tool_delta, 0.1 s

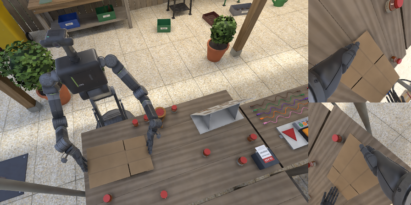R -471 1104 251, 88 48 5, -39 78 -49, 31, tips 56 104 74, 27 143 97, 5 157 98, -18 148 94, -40 123 85. L -158 1174 350, -84 25 -48, -40 -88 26, 30, tips 55 -104 74, 27 -144 97, 4 -155 100, -18 -147 95, -39 -121 88. Base. Camera 1281, -4 84 54, 100 5 0

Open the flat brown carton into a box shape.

R498492512508501501484t500499500m499485515r500480518l500500500 L497504511492501498485i500500500m498511511r498511512l500498497 B500500500
